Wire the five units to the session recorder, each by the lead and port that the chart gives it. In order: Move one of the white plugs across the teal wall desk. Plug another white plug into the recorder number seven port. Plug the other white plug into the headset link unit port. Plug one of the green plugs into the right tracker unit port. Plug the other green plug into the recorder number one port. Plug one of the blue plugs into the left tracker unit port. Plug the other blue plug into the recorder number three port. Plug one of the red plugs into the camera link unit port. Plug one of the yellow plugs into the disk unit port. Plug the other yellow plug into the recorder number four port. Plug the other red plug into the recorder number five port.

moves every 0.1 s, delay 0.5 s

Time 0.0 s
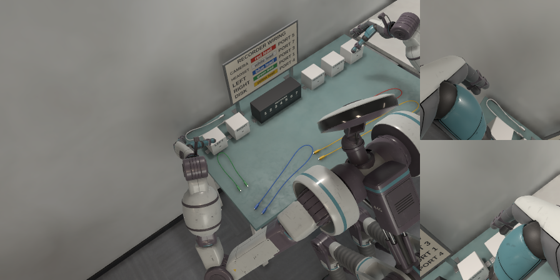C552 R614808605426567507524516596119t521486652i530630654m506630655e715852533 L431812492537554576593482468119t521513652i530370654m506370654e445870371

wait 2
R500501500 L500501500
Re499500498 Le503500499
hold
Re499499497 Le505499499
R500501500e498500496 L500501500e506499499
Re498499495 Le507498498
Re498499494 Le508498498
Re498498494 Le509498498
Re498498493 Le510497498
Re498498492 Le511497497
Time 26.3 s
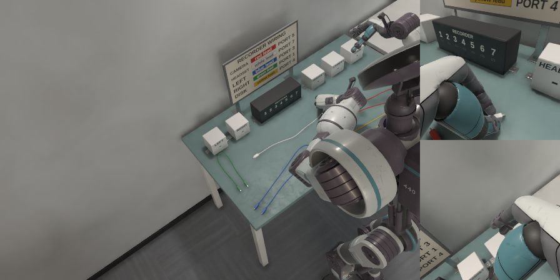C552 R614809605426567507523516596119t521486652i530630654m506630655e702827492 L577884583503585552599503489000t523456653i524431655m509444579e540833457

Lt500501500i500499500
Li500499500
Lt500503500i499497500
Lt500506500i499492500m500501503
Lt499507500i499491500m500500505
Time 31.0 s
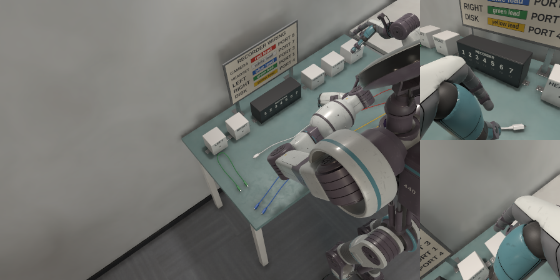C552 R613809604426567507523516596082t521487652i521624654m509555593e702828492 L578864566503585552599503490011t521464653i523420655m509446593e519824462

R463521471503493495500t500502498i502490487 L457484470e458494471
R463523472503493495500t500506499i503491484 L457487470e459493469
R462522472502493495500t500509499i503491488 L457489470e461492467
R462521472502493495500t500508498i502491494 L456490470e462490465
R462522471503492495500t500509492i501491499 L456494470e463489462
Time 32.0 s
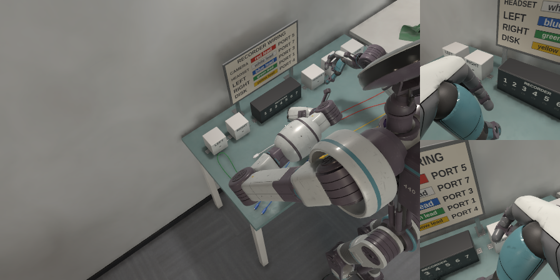C552 R577830577438579498502505600039t522512652i525588635m509555593e692836486 L538851539503585552599503490011t521464653i523420655m509446593e481819435

R462521471502493495500 L456494470e472476453
R463522471502493495500 L457495469e474474453
R463521472503492495500t500502500 L457492469e476470452
R463522472503492495500 L456491469e478468451
R462521472503493495500t500500499 L456491470e481465451
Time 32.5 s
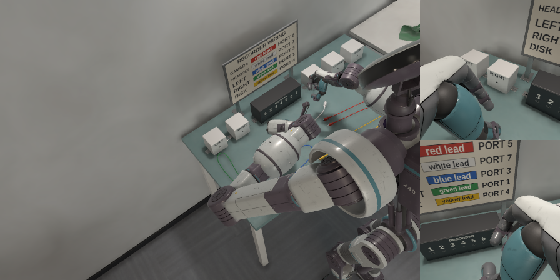C552 R557842562446584494489500599017t524530634i526581635m509554593e682841484 L514849522503585552599503490011t521464653i523420655m509446593e462811412

R463523472502494495500t501500499i501497499m500500499 L457492470500500500500e484464452
R464520473502494496500t500501500i500500499m499500500 L457490470e488462453
R466521473502494497500t500501500i500501500 L459492470e491462454
R467519474502495497500 L460491472e493461457
R468519475501496497500 L462491473e496462460
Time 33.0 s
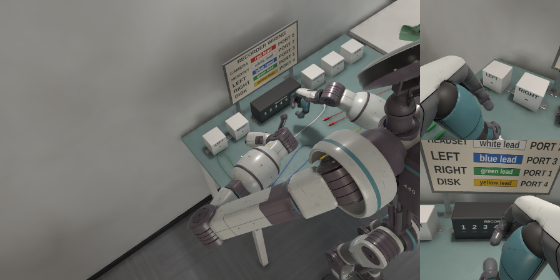C552 R537854547456589491475497597012t524535634i526581635m509554593e669846483 L490845506503586552599502490011t521464653i523420655m509446593e448796387

R468519475501496497500m501500500 L462492474e499463462
R468518476502496498500 L463491474e501463464
R470518476502496498500e479500502 L463492474
R474517479501497498500e484497513 L464493474
R477511484501497498500e485496511 L464491476500500501500
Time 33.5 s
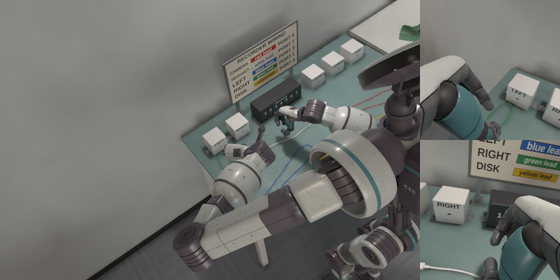C552 R518865532464593490465496594011t524536633i526581635m508554593e655849480 L468840490503585552599502490011t521464653i523420655m509446593e442776362

R485510488e489497506 L469493478
R491506492e495497507 L474494481
R496503496500499500500 L481496486
L488498492
R500499501500500500500 L495499497
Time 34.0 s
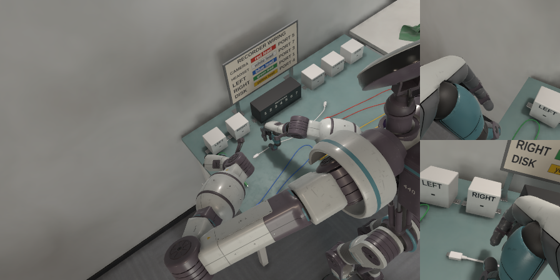C552 R501875520469595491458495591011t524536633i526581635m509555593e641850480 L446836475503585552599503490011t521464653i523420655m509446593e443753340

hold
R500500500
hold
R499501500
R497504501
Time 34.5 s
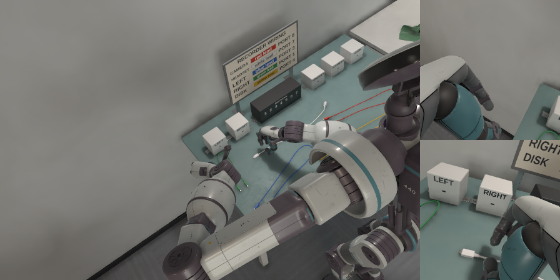C552 R498877518470595491457495590011t524536633i526581635m509555593e639849482 L437834469503585552599503490011t521464653i523420655m509446593e445745334

R494507501500499500500
R489513502
R485518503500499500500
R487520502
R491517502
R496514501
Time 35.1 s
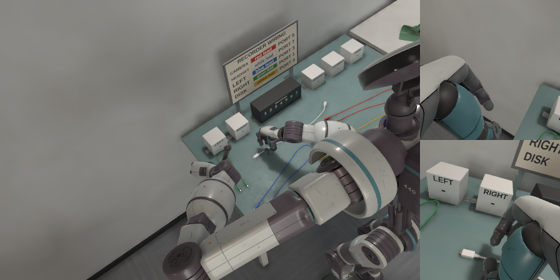C552 R498878518470595490457495590011t524536633i526581635m509555593e639849482 L437834469503585552599503490011t521464653i523420655m509446593e445745334

R499512500
R501509500
R501506500e502499503
Re501499504
hold
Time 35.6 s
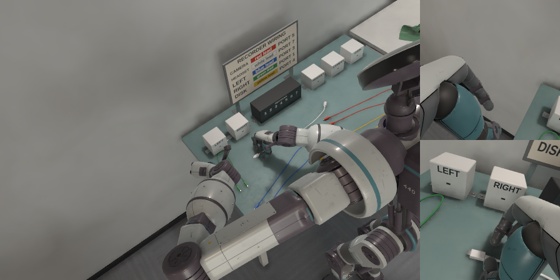C552 R491887519471595490455496589011t524536633i526581635m509555593e634849482 L436834469503585552599503490011t521464653i523420655m509446593e445745334

R500502501
Rt500499501
Rt500500501i500498500
Rt500504501i500495500
hold
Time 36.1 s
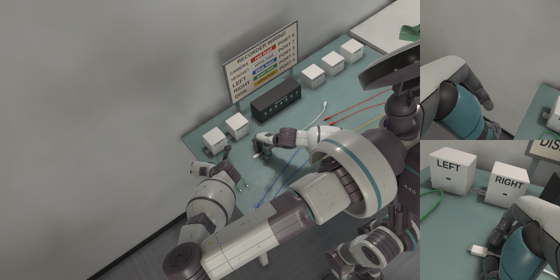C552 R492890519470595490455495589011t524536632i526581635m509555593e634849482 L437834469503585552599503490011t521464653i523420655m509446593e445745334

Ri501495500
Ri501495500
Rt500502500i501495500
Rt499503500i500495500
Rt499503500i500495500
Rt499504501i500495500
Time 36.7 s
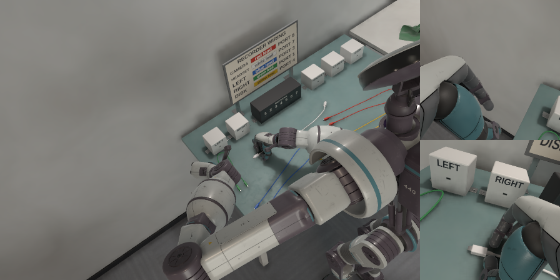C552 R492890519470595490455496589006t525539633i526576635m509555593e634849482 L437834469503585552599503490011t521464653i523420655m509446593e445745334

Rt500504501
Rt500501499i500498498
Rt500505497i501494496m500500497
Rt501509496i502490494m500499496
Rt501510496i502490494m500499496
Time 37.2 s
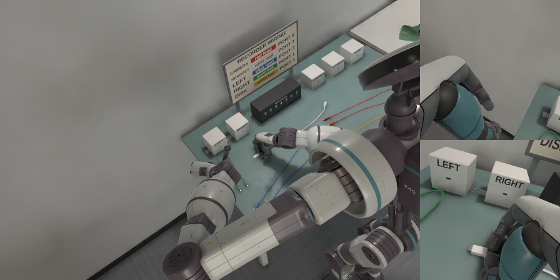C552 R491890519470595490455496589000t524542633i527569636m509554593e634849482 L437834469503585552599503490011t521464653i523420655m509446593e445745334

Rt501511496i502489494m500500496
Rm500500496
Rm500500496
Rm500500496
hold
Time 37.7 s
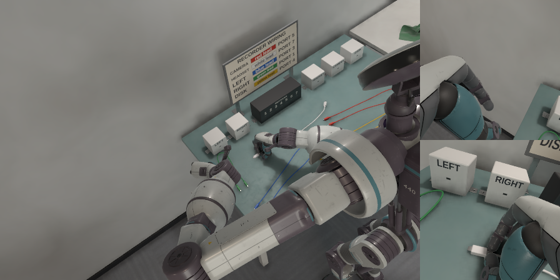C552 R491890519470595490455496589000t524542633i527568636m509554590e634849482 L437834469503585552599503490011t521464653i523420655m509446593e445745334

R500502501500499499500t501512495i502488493m500500496
R500502501497499497500i503487492
R500502501495500497500m500501497
R500502500499500499500t502513494
R501502500504500503500
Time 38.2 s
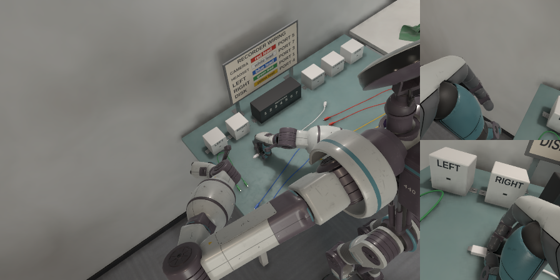C552 R491890519470595490455495589000t524543633i527568636m509554583e634849482 L437834469503585552599503490011t521464653i523420655m509446593e445745334

R502502500507500505500
R501502500507500505500
R500502500502500501500
R499501500496500497500t501505499i498494498m500501500
Rt501502500i498497499m500500501
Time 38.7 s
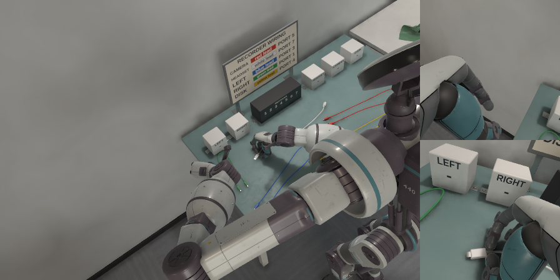C552 R491890519471595488455497589000t523545632i531565635m509555579e634849482 L436834469503585552599503490011t521464653i523420655m509446593e445745334

Rt501500501i499498500m500500503
Rt501501501m500499504
Rt501502501i501496499m500499504
Rt501503500
R500502500i500495498
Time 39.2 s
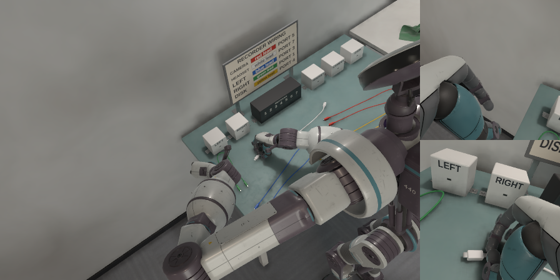C552 R491890519470595490455495589000t524549631i529563634m509556579e635849481 L437834469503585552599503490011t521464653i523420655m509446593e445745334

Rt501504499i500494497
R500500500t501505499
Ri501493496m500501499
Rt502506498
Rt502507498i502492496m500500499
